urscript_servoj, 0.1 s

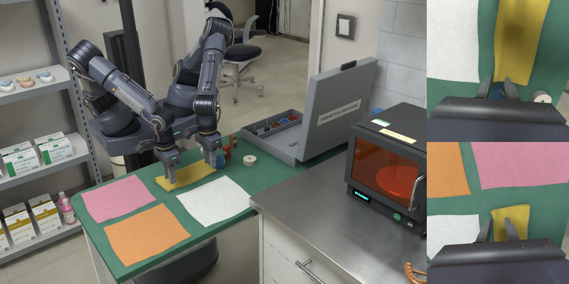R joints -1 45 13 94 -37 52 -53, 499 -133 45, 0 0 -100, -100 0 0, 30. L joints -15 52 9 88 -33 53 -45, 500 31 47, 1 0 -100, -100 -1 -1, 30. Torso joints 533. Base. Camera 1568 -577 804, -76 44 -48, 54 84 -6
servoj([-0.0204, 0.7795, 0.2202, 1.6456, -0.6537, 0.9086, -0.9331]) # right
rq_move(186) # right
servoj([-0.2660, 0.8992, 0.1653, 1.5313, -0.5782, 0.9310, -0.7890]) # left
rq_move(186) # left
set_torso([0.533])
set_base([0.000, 0.000, 0.0000])

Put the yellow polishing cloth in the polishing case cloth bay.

servoj([-0.0285, 0.7184, 0.2121, 1.7704, -0.6639, 0.8552, -0.8868]) # right
servoj([-0.2945, 0.8483, 0.1577, 1.6550, -0.5866, 0.8744, -0.7250]) # left
